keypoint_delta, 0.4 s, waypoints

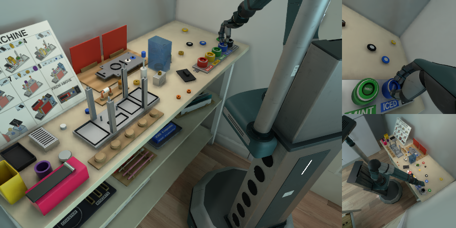R 312 576 1229, 0 100 1, -25 -1 97, 25, tips 14 27 124, 24 66 125, 7 67 125. Base. Camera 1471, 4 66 75, 100 -7 0

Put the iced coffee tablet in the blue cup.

R497495500504500487497500512t500495500i500507500m500509500 B500500500
